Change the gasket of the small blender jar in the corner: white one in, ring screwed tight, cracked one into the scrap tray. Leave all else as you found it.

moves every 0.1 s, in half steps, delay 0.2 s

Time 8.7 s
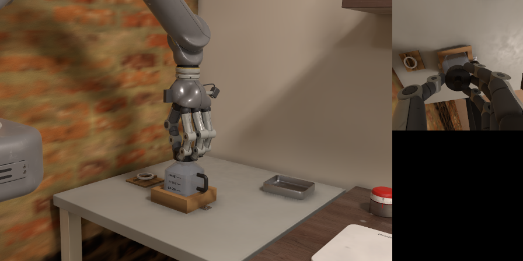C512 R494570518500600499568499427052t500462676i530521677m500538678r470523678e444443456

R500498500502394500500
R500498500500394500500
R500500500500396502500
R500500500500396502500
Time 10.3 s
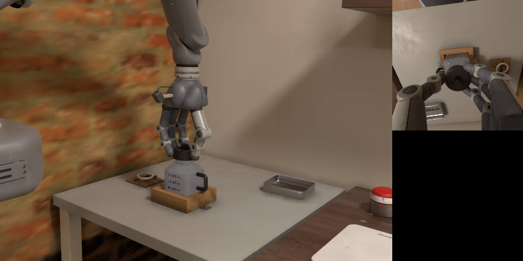C512 R493570518500600500426500567052t500462676i530521677m500538678r470523678e470444441

R500498498498394500500
R500498498500398500500e528514484
R500498500500420500500
R500498500500446500500
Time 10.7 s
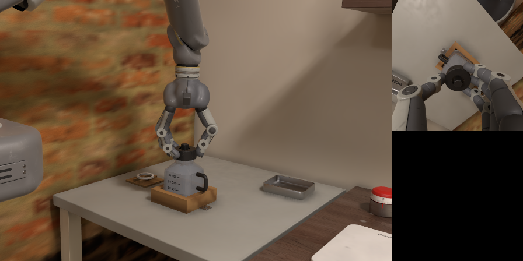C512 R493570518500600500400500492052t500462676i530521677m500538678r470523678e476446438

R500498500500472500500
hold
hold
Rt500522494i500493498r500490497
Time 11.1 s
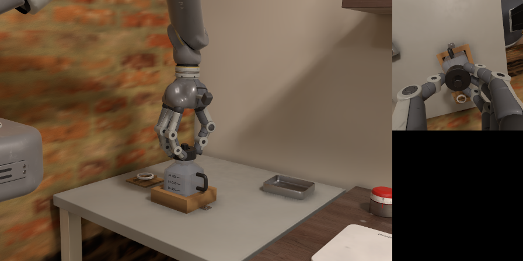C512 R493570518500600500413500450052t500462676i530521677m500538678r470523678e479448436

Rt500515498i500504503m500493500r500500501
Rt500492506i500542507m500515505r500534507
Rt500462506i500576496m500539504r500571498
Rt500446500i500584483m500546499r500590480
Rt500454495m500533496r500560480
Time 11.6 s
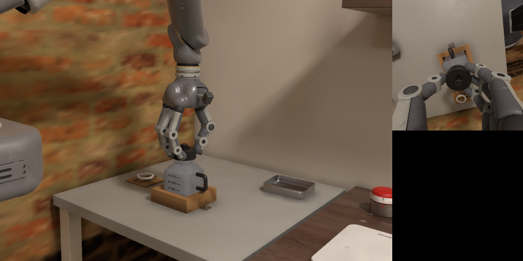C512 R494569518500600500413500450055t500463677i530531682m500541680r470530681e479448436

Rt500475494i500526485m500519495r500529484
Rt500488496i500514490r500513490
Ri500512490r500511491
R500500500500504500500t500501499m500497500
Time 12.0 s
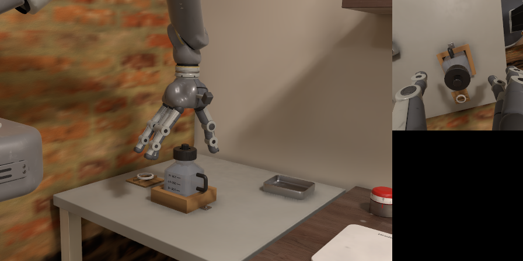C512 R493570518500600500413500450150t500413678i530613667m500586679r470613666e479448436

R500500500500520500500t500511499m500488500
R500500500500540500500i500503497
R498500500500568500500t500509499m500490499
R498500502500592500500t500508499m500490499
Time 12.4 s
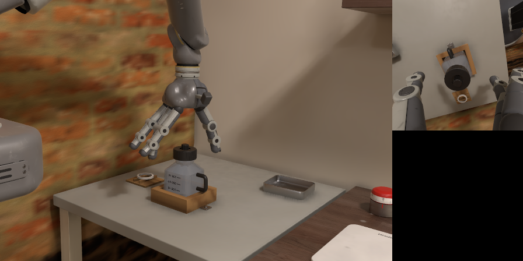C512 R493570518500600500412499453152t500411677i530621660m500587679r470623658e479448436

R500500500500602498500t500507500m500489500
R500500500500606498500t500507500m500488500
R500498500500606500500t500507500m500488500
R500498500500606500500t500507500m500488500
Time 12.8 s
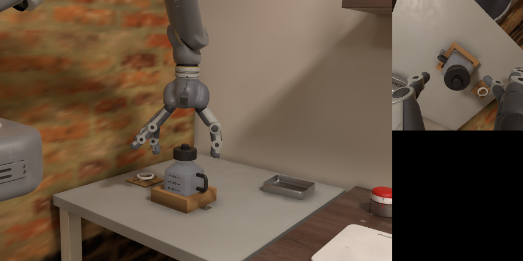C512 R493570518500600500400500508125t500423676i530620661m500572678r470624657e474446439

R502500500500608500500t500508499m500488500
R502500502500608500500t500508499m500488500
R500500500500606500500t500509500m500488500
R500500500500606500500t500509500m500495500
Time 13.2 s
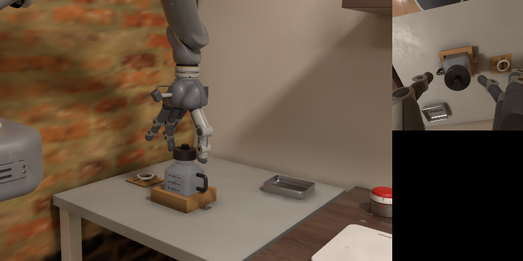C512 R493570518500600500438500579103t500431676i530620661m500558678r470624657e468443442

R500500500500606500500t500510500m500495500
R502498500500606500500t500510500e477496513
R502498500500606500500t500509500
R502500498500606498500t500499500
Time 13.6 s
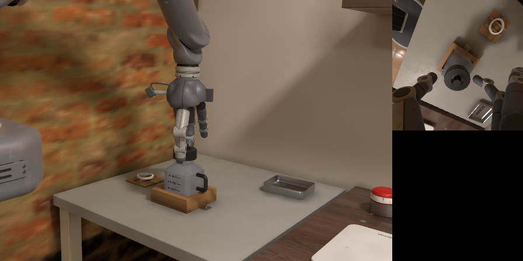C512 R494570518500600500526500597081t500442676i530620661m500546678r470624657e462442446

R500500498500606498500t500503500i500503497m500492499r500499501
R498500500500606500500i500504496m500499500r500501499
R500500500500606500500t500505500m500501500
R500500498500606500500t500505500r500501499
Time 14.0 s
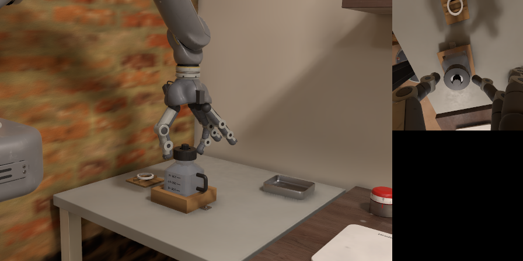C512 R494570518500600500589500547072t500447676i530620661m500543678r470624657e455441449

R500500498500606500500t500501500m500501500
R498500498500608500500t500505499i500503497m500491499r500497503
R500500500500606500500t500503500i500505495m500501500r500500501
R500500500500606498500i500505496
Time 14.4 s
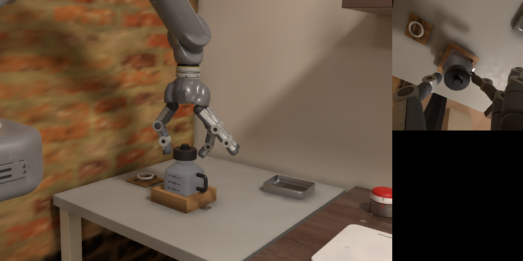C512 R494570518500600500594500467068t500451676i530620662m500543678r470625657e448442453

R500500498498606498500i500508493
R498500498498606500500i500505496r500501499
R498500500500606500500i500503497e470510518
R500500500500602498500t500503500m500497500
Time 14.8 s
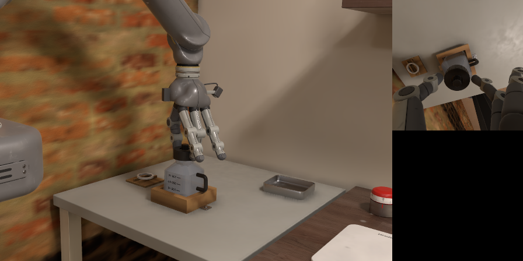C512 R494570518500600500540500408065t500454676i530622660m500543678r470623658e440443458

R500500500500580500500t500505500m500495500
R498500500500550500500t500505500
R500500500500524500500t500505500m500495500
Rt500505500m500495500
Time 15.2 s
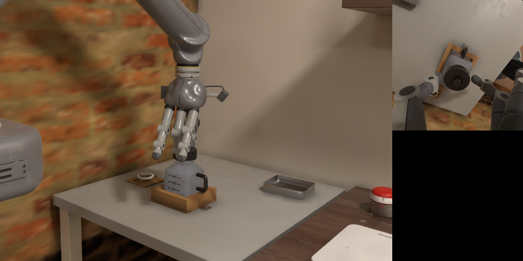C512 R493570518500600500473500404064t500455676i530624657m500542678r470623658e434446462

Rt500500499m500495500
Rt500503499m500496499r500501499
R500500500500496500500t500509498i500495505m500487497r500498501
R502500500500482500500t500516497i500493506m500479495r500494505
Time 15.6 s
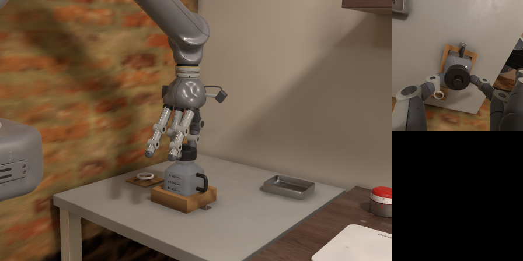C512 R493570518499600500457500410055t500459676i530625657m500538678r470623658e433446462

R502500500500462500500t500517497i500493506m500477494r500492506
R502498498500432500500t500517496i500492506m500476493r500493505
R502498498500406500500i500492506r500495503
R502498500502394500500i500492506r500499501
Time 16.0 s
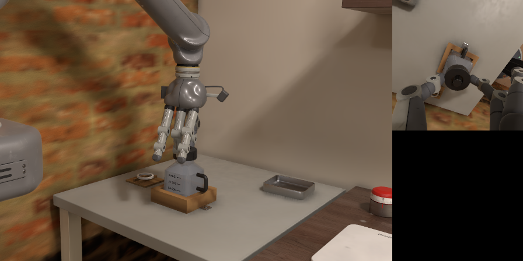C512 R493570518499600500478499403052t500461676i530618663m500536678r470612667e434446462

R500500500500392500500i500492505
R500498500500392500500i500492505r500503498
R500498500500392502500i500493504r500501499
R502498500500392502500i500493504
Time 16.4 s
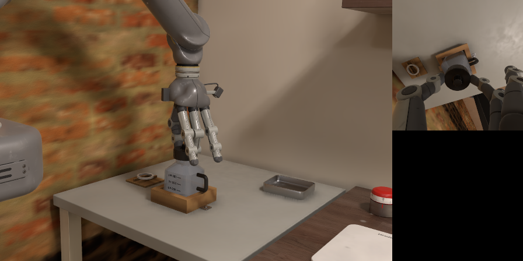C512 R494570518500600499555499416052t500461675i530608670m500536678r470607671e441443458

R502498500500392500500
R500498502502392500500i500495502
R500498502500392502500
R500498500500392502500i500497501
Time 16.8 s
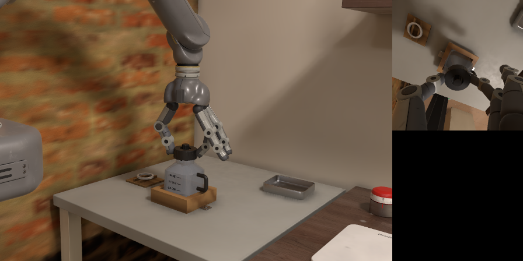C512 R494570518500600499597500474052t500461675i530601674m500536678r470604673e448442453

R500500500500392502500i500496502e539500477
R498498500500392500500
R500498500500394500500
R498498500500392502500
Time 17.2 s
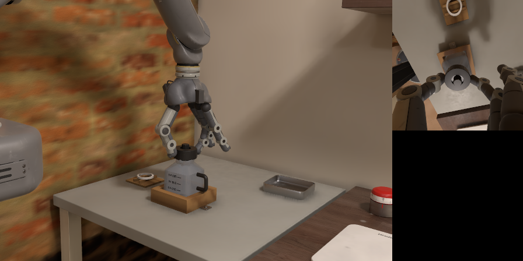C512 R494569518500600500578500562052t500461675i530596676m500536678r470603673e456441449

R498498500500392502500
R500500500500392500500
R500500498500392500500
R498498498498392500500
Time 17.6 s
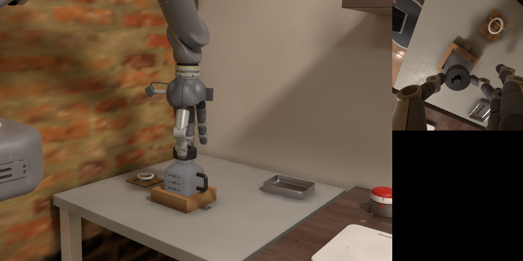C512 R494569519500600500517500599052t500461675i530594677m500536678r470603673e463442445

R500498498498392500500
R500498498500392500500
R500498498500392500500
R500498498500396500500
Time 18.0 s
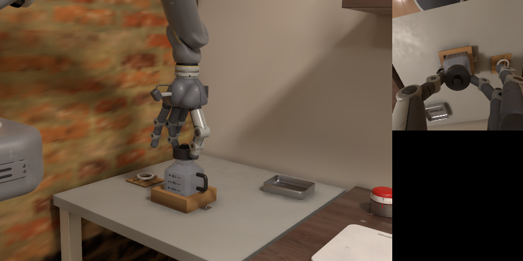C512 R493569518500600500431500572052t500461675i530594677m500536678r470603673e469443441

R500500500500396500500
R500500500500398500500
R500498500500398500500t500515497m500478494r500505497
R500498498500420500500t500507499m500490498r500502499
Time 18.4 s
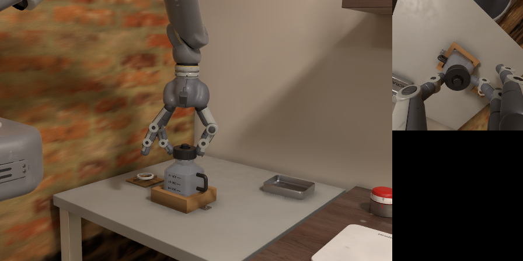C512 R493569518500600500400500510052t500461675i530594677m500536678r470603673e475445438

R500498498500452500500t500499500m500501500r500499500
R500498500500492500500t500498500m500502500r500498501
R500500500500526500500t500497500m500502500
R500500500500560500500t500496500m500503500
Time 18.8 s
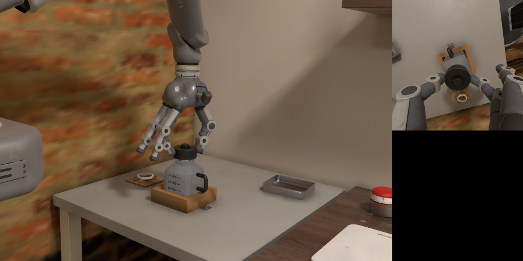C512 R493569518500600500412500452055t500460676i530594677m500538678r470603673e478447436

R498500500500586500500t500495500i500511494m500505500r500508495e483492510
R500500500498600498500i500517491m500504500r500514490
R500500500498606500500t500498500i500517490r500516488
R500498502500608500500i500516489r500513490
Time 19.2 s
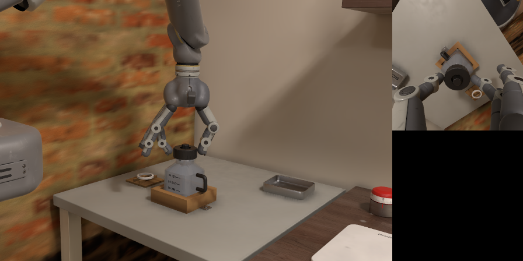C512 R493569518500600500400500492061t500456676i530596676m500541678r470605672e476446437

R502498500500608498500i500514489r500509493
R500500500500606498500i500511491r500505495
R500500500500606500500
R500500500500608500500i500504497r500502498
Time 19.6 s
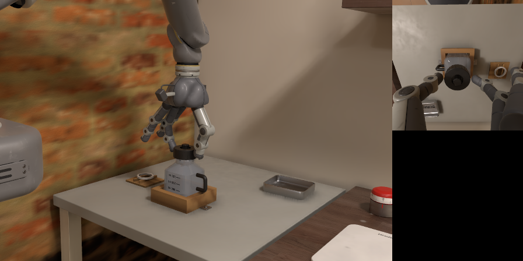C512 R494569518500600499433500574065t500454676i530619661m500543678r470623659e470444441

R502500500500608500500r500503497
R500500500500606500500r500503497
R500500500500606500500r500503497
R500498500500606500500r500503497e475496513
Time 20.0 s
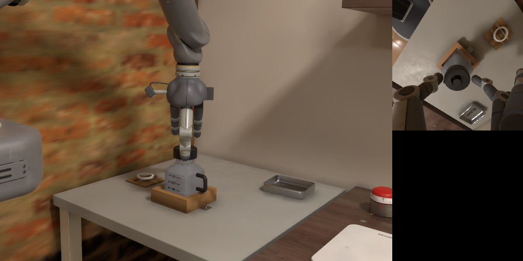C512 R494569518500600500510500600065t500454676i530625656m500543678r470620661e464442444

R502498500500606498500r500503497
R502500498500606498500
R500500498500608500500r500503497
R500500498500608500500
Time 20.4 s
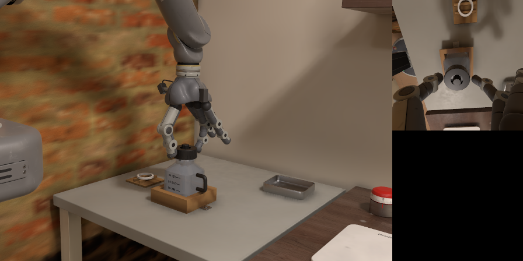C512 R494569518500600500579500561065t500454676i530625657m500543678r470618663e458441448

R500500500500606500500
R500500500500606500500
R500500498500606498500
R500500498500606498500
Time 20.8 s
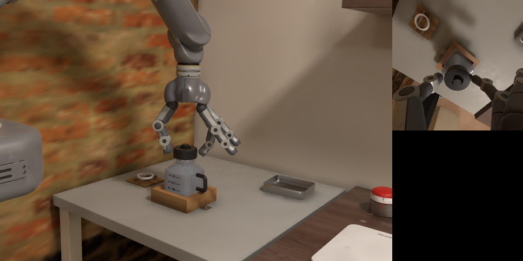C512 R494569518499600500599501483065t500454676i530625657m500543678r470616665e451441452

R498500500500608500500
R498500500500608500500
R500500500500606500500e470508518
R500500498498606500500
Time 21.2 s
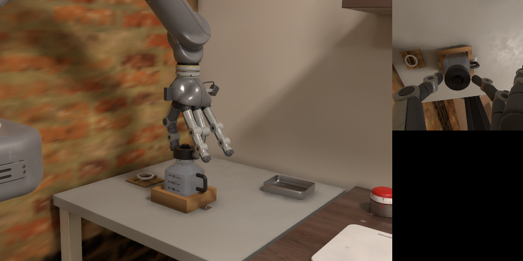C512 R494569518500600500554500416065t500454676i530625657m500543678r470616665e443442456

R500500498498606500500t500501500m500499500r500509492
R498500500500588498500t500505500m500495500
R498500500500558498500
R500500500500530500500t500505500m500495500
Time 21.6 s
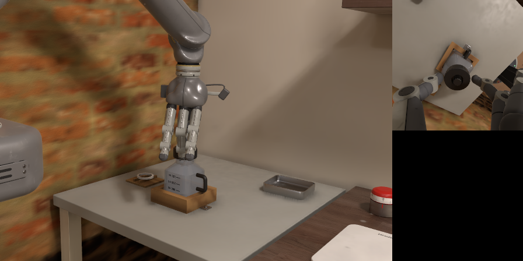C512 R494569518499600500477500403065t500455676i530625657m500543678r470618663e436445460

R502500500500510500500t500505500m500495500
Rt500500501m500500501
Rt500505499i500498502m500491498r500503497
Rt500511498i500494505m500482496r500499500
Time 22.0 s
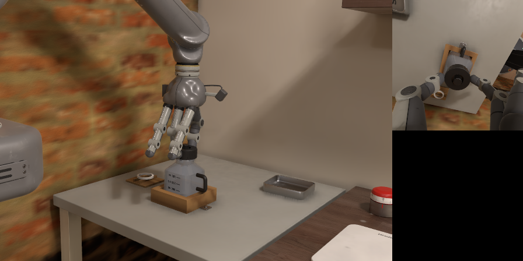C512 R493569518500600500458500409056t500459676i530625657m500539678r470620661e433446462

R502500498500486500500t500517496i500492507m500476493r500495504
R502500500500464500500i500492506r500494505
R502500500500436500500t500517496i500492506m500476494r500495503
R502500500500410500500i500492506r500497502
R502500500500396500500i500492505r500497502
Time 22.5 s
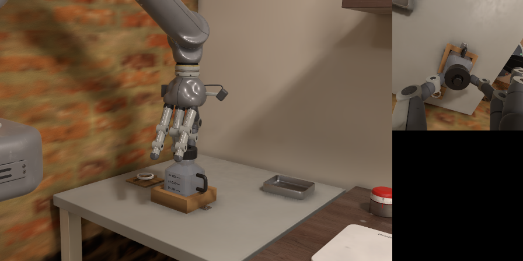C512 R493569518500600500470500405053t500460676i530618663m500537678r470613667e434445461

R500500500500394502500i500492505r500493504
R502500500500394502500i500492505r500495503
R502500500500394500500i500492505r500496502e539492477
R502500502500394500500r500496502
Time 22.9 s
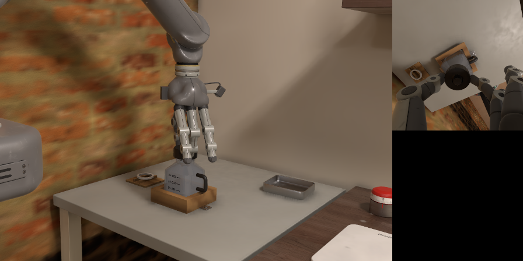C512 R494569518500600500533500406052t500461676i530609669m500537678r470609669e441443457

R500500502500396502500
R500500502500396502500i500499500r500495502
R500500502502394500500
R500500500502394500500i500499500r500495502
